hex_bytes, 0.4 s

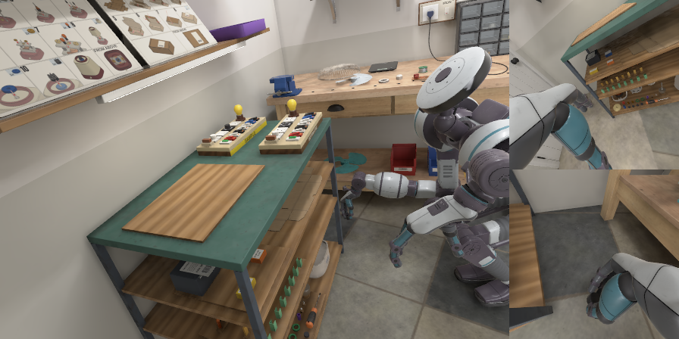R 334 1218 1597, -11 89 -45, -33 39 86, 20, tips 20 37 153, 33 77 154, 9 77 155. L 303 604 594, -1 100 0, 100 1 -8, 119, tips 22 14 152, 30 -130 154, 6 -130 154. Base. Camera 1385, -9 44 89, 98 20 0

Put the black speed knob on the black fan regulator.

800800800800800800F5C800800800800800800800800800800800800800800800000800800800800800800800800800885B7573B
